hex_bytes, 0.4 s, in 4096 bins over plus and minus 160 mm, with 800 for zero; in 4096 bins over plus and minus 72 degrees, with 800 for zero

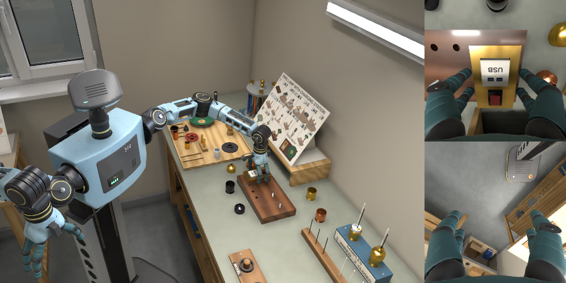R -391 751 556, 0 100 0, 52 0 85, 112, tips 19 -66 131, 19 66 131, -19 66 131, -19 -66 131. L 216 1104 1244, 1 100 0, -32 1 95, 78, tips 19 47 131, 19 -47 131, -19 -47 131, -19 47 131. Base. Camera 1175, 0 59 80, 100 0 0

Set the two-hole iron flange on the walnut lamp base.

8008008008008008000008008008008008008008008008008008008008018026808008008004F3800800800800800800800800800800800800800800800
